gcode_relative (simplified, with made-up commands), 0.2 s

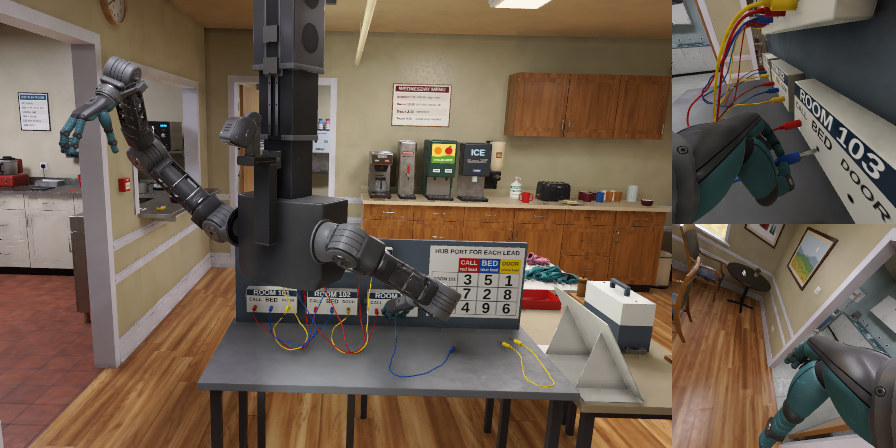R 470 -253 739, 0 0 -100, 100 0 0, 96, tips 15 -12 123, 21 106 124, 4 106 125, -13 107 122. L -488 147 74, -42 -26 -87, -53 85 0, 2, tips 18 -36 106, 18 -60 107, 6 -45 63, -10 -43 56. Base. Camera 1198 952 812, -82 -53 -19, -55 84 3

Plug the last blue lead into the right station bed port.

T2 G91 G1 X-3.0 Y-2.3 Z0.0 A0.0 B0.0 C0.0 S0.0
